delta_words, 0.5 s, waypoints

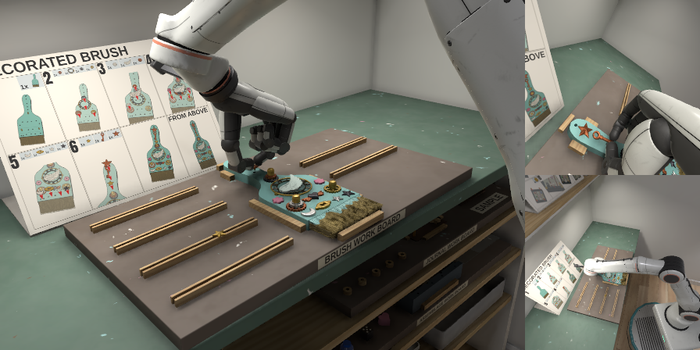R -29 355 822, 0 100 7, 76 -4 65, 0, tips 24 53 155, 26 79 157, 9 64 89, -14 61 79, -31 59 72. Base. Camera 1205, -2 41 91, 100 4 0

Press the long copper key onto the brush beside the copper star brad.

R left 1 down 3 away 1 cw 5t502511495i502490495m500500500r500500500l501500500 B500500500
